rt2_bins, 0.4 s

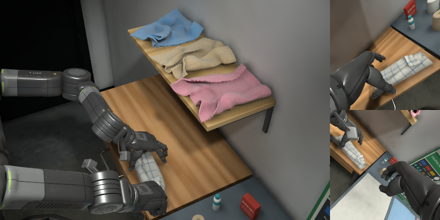R 384 -394 967, 1 -1 -100, 98 20 1, 20, tips 15 29 124, 24 64 125, 6 65 125, -10 40 66, -21 39 60. L 486 -163 848, 1 1 -100, -99 11 0, 96, tips 15 9 124, 24 -103 125, 6 -103 125, -10 -40 66, -21 -39 59. Base. Camera 207 -861 1771, 32 66 -68, 89 -45 -1

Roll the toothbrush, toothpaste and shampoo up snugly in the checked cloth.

0 128 127 129 130 129 125 201 128 128 128 128 128 128 128 128 128 128 128 128 128 128 128 129 126 124 127 129 132 0 128 128 128 128 128 128 128 128 128 128 128 128 128 128 128 128 128 128
